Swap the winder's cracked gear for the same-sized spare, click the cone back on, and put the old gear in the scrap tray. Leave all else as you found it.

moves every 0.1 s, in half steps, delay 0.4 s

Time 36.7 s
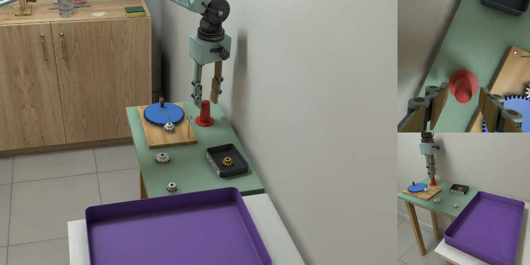C536 R514739633500600500415499447056e420604586

hold
hold
hold
R500502500
hold
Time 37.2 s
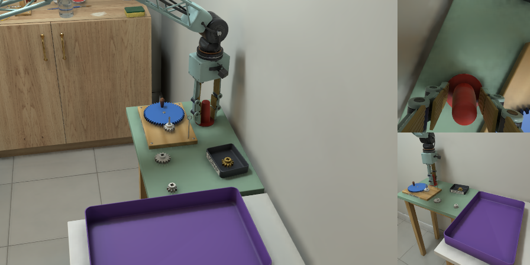C536 R514752633500600500415500447056e421612587

hold
R500498500500500500460
R500498500500500500460
R500500500500500500460
hold
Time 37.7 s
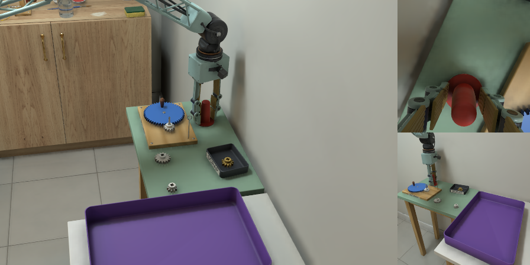C536 R514752633500600500415500447056e421611587

R500500500500500500460
R500500500500500500490
R500500500500500500490
R500500500500500500490
R500494500
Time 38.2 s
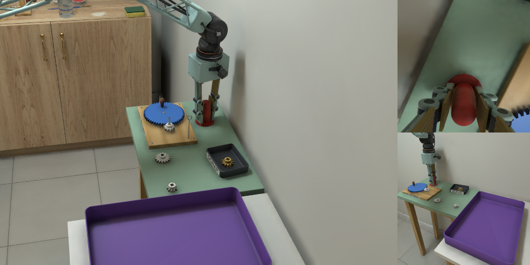C536 R514752633500600500415500447035e421611587

R500482500
R490462492
R472446479
R451434464
R437434455
R427440446
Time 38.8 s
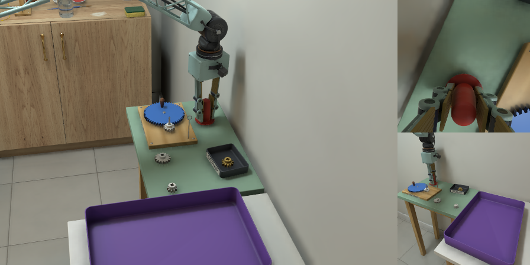C536 R514748633500600500415500447035e420607587

R424446443
R425460445
R427480446
R439498456
R458506471
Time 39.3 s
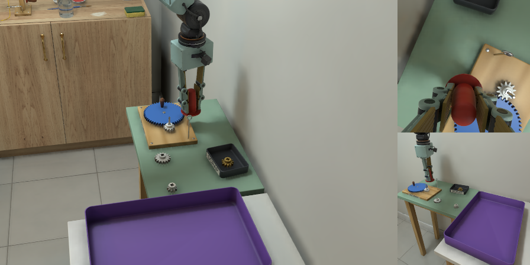C536 R497732620503600501415503447035e411575579

R479506486
R493504495
hold
R500500500
hold
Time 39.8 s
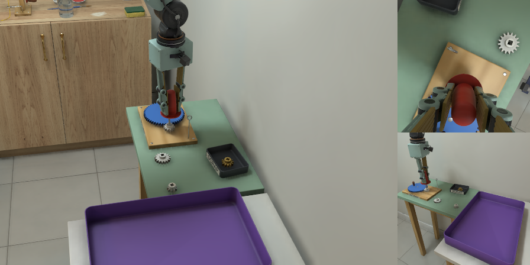C536 R483730610501600500415501447035e405563575

hold
R500508500
R500518500
R500530500
R500536500
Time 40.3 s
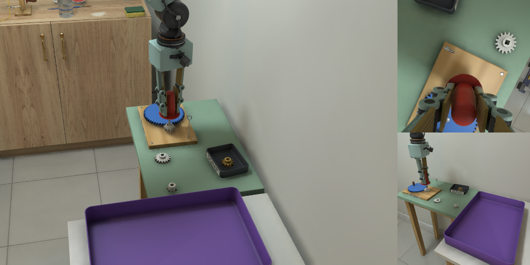C536 R483730610500600500415500447035e406564575

R500536500
R500532500
R500528500
R500524500
R500526500
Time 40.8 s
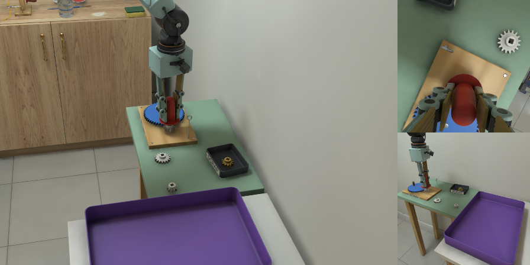C536 R483738610500600500415499447035e409569576

R500536500
R500538500
hold
hold
R500518500
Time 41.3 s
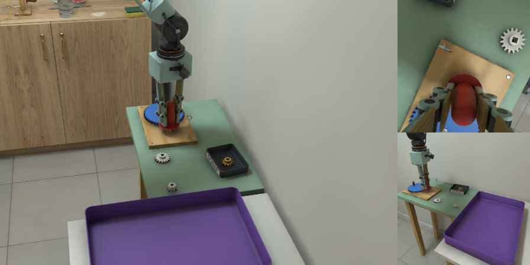C536 R483741610500600500415500447035e410571577

R500500500
R500496500
hold
R500494500
hold
R500494500500500500531
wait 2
R500496500
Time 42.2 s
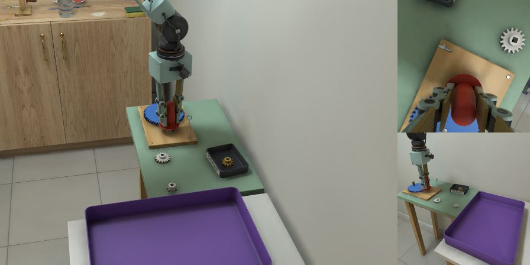C536 R483741610500600500415500447035e409570576

hold
hold
R500498500
R500490500
R500476500
R500454500
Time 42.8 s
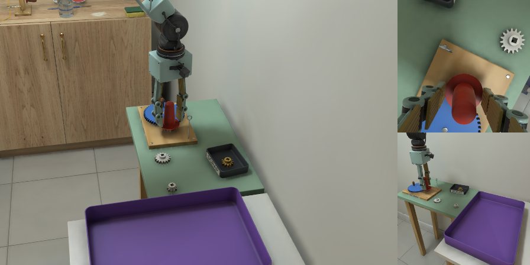C536 R483740610500600500415500447066e409570576

R500434500
R498416500
R496408499
R482414491
R464426482
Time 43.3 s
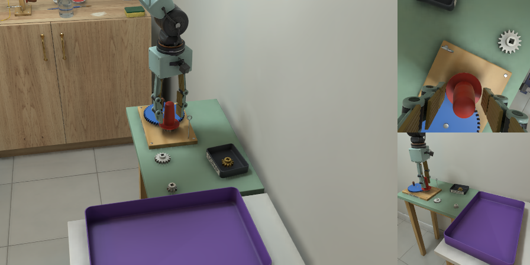C536 R483735610500600500415500447066e407566575

R447438475
R436448471
R436460471
R442468474
R460478483
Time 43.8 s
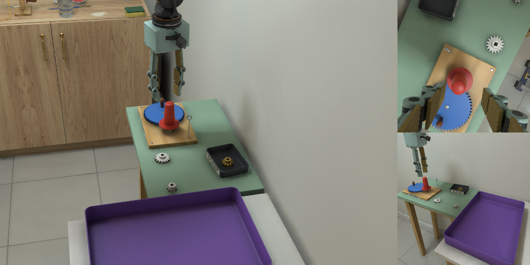C536 R479712608501600500415501447066e397550571

R476488490
R489498496
R498500498
hold
hold
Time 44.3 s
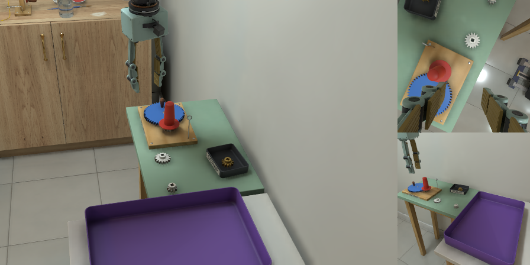C536 R463701601502600500415502447066e385534565

hold
hold
hold
hold
hold
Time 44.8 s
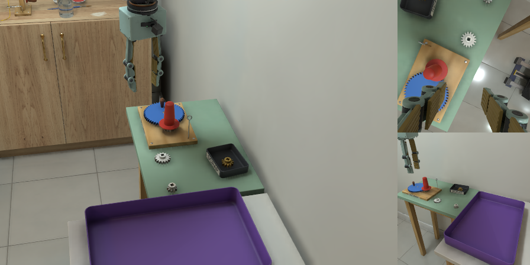C536 R462701601500600500415500447066e385534565

hold
hold
hold
hold
hold
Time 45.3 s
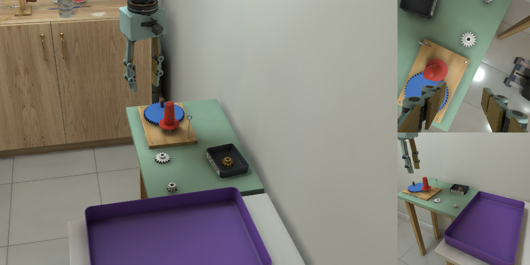C536 R462701601500600500415500447066e385534565

hold
hold
hold
hold
hold
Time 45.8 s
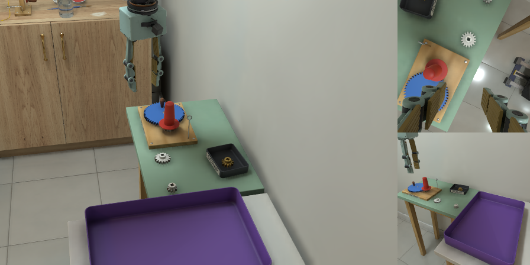C536 R462701601500600500415500447066e385534565

done
